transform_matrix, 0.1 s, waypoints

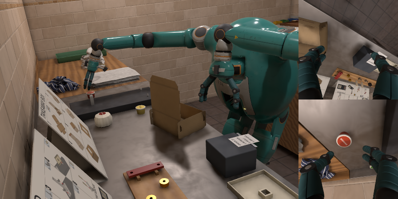R 579 -639 85, 30 -22 -93, 58 81 0, 71, tips 0 -45 146, 12 43 147, -12 44 146. L 429 185 153, 17 4 -98, -19 98 0, 116, tips 0 67 145, 12 -66 146, -12 -66 146. Base. Camera 1151 813 542, -52 -77 -36, -81 59 -10
right matrix: -0.755 0.582 0.302 0.579 0.538 0.813 -0.221 -0.639 -0.374 -0.004 -0.927 0.085; gripper: 0.071; thumb: 0.000 -0.045 0.146; index: 0.012 0.043 0.147; middle: -0.012 0.044 0.146
left matrix: -0.966 -0.191 0.174 0.429 -0.188 0.982 0.036 0.185 -0.178 0.002 -0.984 0.153; gripper: 0.116; thumb: 0.000 0.067 0.145; index: 0.012 -0.066 0.146; middle: -0.012 -0.066 0.146
base: 0.000 0.000 0.000

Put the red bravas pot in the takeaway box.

right matrix: -0.756 0.579 0.304 0.577 0.538 0.815 -0.215 -0.641 -0.373 0.001 -0.928 0.076; gripper: 0.065; thumb: 0.000 -0.041 0.146; index: 0.012 0.038 0.147; middle: -0.012 0.039 0.147
left matrix: -0.966 -0.191 0.175 0.429 -0.188 0.982 0.036 0.185 -0.179 0.002 -0.984 0.153; thumb: 0.000 0.068 0.146; index: 0.012 -0.065 0.147
